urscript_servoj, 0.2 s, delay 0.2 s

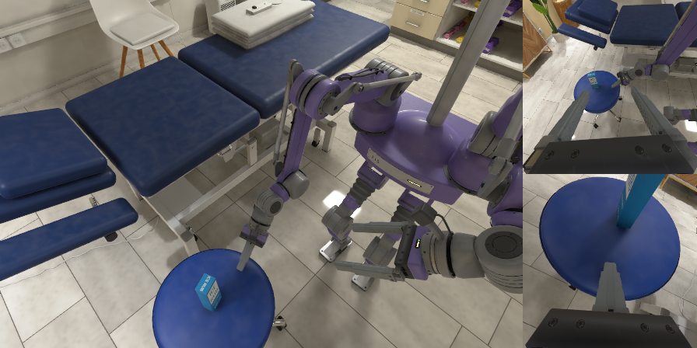R joints 4 62 162 17 40 144, 552 -183 539, 66 13 -74, 34 -93 14, 0. L joints 11 10 106 56 79 84, 477 83 962, 23 -76 -60, -96 -28 -2, 80. Torso joints 229. Camera 780 157 1502, -44 -46 -77, -71 70 -1
servoj([0.0742, 1.0775, 2.8360, 0.2918, 0.7029, 2.5193]) # right
rq_move(255) # right
servoj([0.1903, 0.1724, 1.8572, 0.9716, 1.3856, 1.4698]) # left
rq_move(0) # left
set_torso([0.229])

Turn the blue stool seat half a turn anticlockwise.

servoj([0.1716, 1.1068, 2.7542, 0.3356, 0.7141, 2.4777]) # right
servoj([0.1889, 0.1751, 1.8563, 0.9705, 1.3848, 1.4714]) # left
